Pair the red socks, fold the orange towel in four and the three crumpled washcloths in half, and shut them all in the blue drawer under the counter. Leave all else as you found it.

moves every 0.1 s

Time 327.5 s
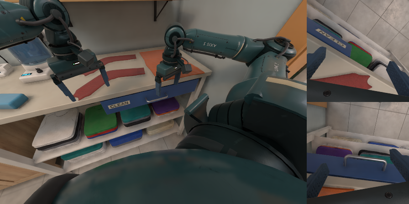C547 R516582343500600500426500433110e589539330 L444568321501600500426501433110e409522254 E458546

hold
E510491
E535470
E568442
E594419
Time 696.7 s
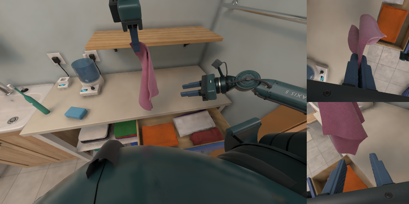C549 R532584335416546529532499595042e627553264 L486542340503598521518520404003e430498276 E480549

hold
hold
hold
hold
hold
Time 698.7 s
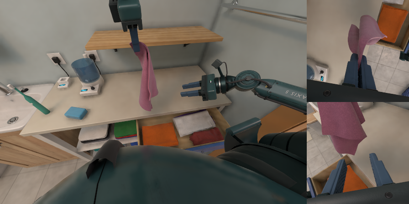C549 R532584335416546529532499595042e627553264 L486542340503598521518520404003e430498276 E480549

hold
hold
hold
hold
hold
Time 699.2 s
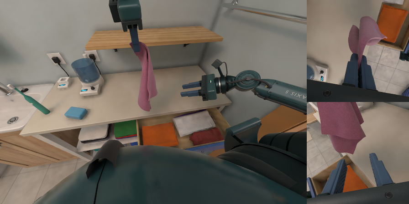C549 R532584335416546529532499595042e627553264 L486542340503598521518520404003e430498276 E480549

hold
hold
hold
hold
hold
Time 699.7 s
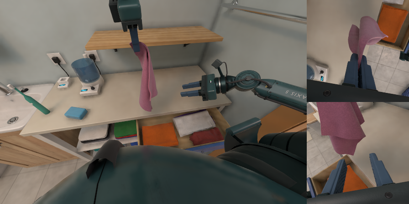C549 R532584335416546529532499595042e627553264 L486542340503598521518520404003e430498276 E480549

hold
hold
hold
hold
hold
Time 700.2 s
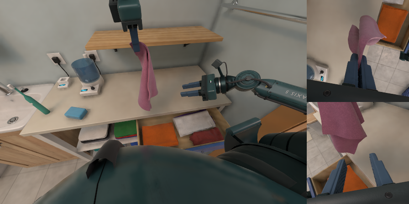C549 R532584335416546529532499595042e627553264 L486542340503598521518520404003e430498276 E480549

hold
hold
hold
hold
hold
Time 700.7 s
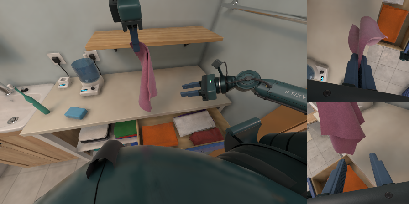C549 R532584335416546529532499595042e627553264 L486542340503598521518520404003e430498276 E480549

hold
hold
R499499500 L500500500500498499500
R498499501500500501500 L500500501500495499500
R497499501 L500500501500492499500
R497499502501501502500 L500500501500490498500
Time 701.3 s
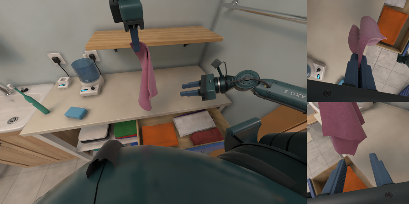C549 R531583336416545530533499595042e627553265 L486542340503598521526520405003e431497276 E480549

R496499502 L500500501500489498500
R496499502501501502500 L500500501499488498500
R496498502501501502500 L500500501499488498500
R497498502500501502500 L500500501500488498500
R497499502500501502500 L500500501500488498500
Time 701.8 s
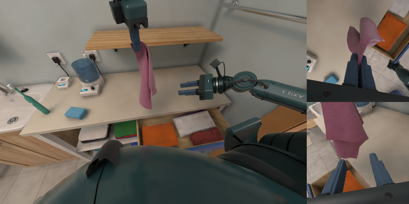C549 R529583337415542532534499594042e627552266 L486542340502598521546518413003e432497276 E480549

R496499502501501502500 L500500501499488497500
R496499502501501502500 L500500501499488497500
R496498502 L500500501500488498500
R497498502501501501500 L500500501500488498500
R497499502501502502500 L500500501499488498500
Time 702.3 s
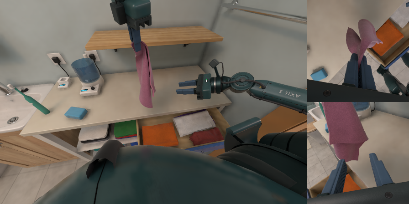C549 R527582338414538534536499593042e627552268 L486542341502598520564514425003e433496276 E480549

R496499502 L500500501499488498500
R496499502500501502500 L500500501500488498500
R496498502501501502500 L500500501500489498500
R497499502501501502500 L500501501499489497500
R497499502501501502500 L500500501499488497500
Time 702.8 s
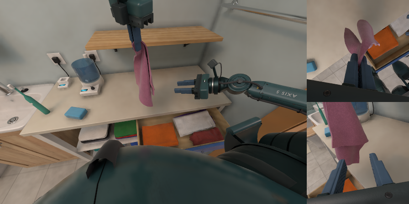C549 R525581339414535536538499592042e627551269 L486542342502598519579510439003e434496276 E480549

R497499502e500495504 L500500501500488498500
R496498502500501502500e500494505 L500500501500488498500
R496499501500501502500e499496505 L501500501499488498500
R496499502501501502500e499499504 L500500501499488498500
R497498502501501502500e499499503 L500500501500489498500
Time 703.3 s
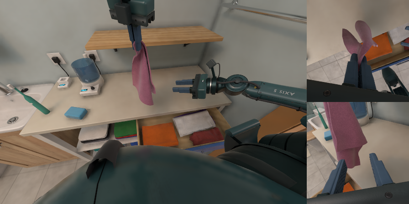C549 R523580340413532538540500592042e627550271 L486542342501598518590506458003e435496276 E480549

R497498502501501502500 L500500501500489498500
R496499502 L500500501499488498500
R496499503501501501500 L500500501499488498500
R497499502501501502500 L500500502500488498500
R497498502501501502500 L500500501500488497500
